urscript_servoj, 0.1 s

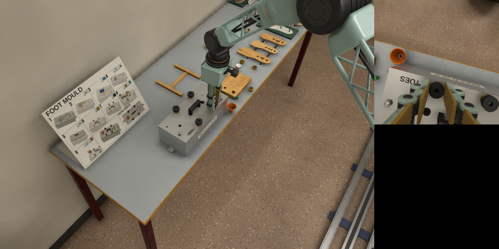R joints 18 53 84 0 43 155, 883 -279 154, 0 0 -100, -12 99 0, 30. Torso joints 204. Base. Camera 428 548 1187, 36 -50 -79, -81 -59 1
servoj([0.3147, 0.9241, 1.4716, -0.0046, 0.7459, 2.7111])
rq_move(212)
set_torso([0.204])
set_base([0.000, 0.000, 0.0000])

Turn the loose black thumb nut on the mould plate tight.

servoj([0.3148, 0.9247, 1.4701, -0.0042, 0.7483, 2.8935])
rq_move(226)
set_base([0.000, 0.000, 0.0001])
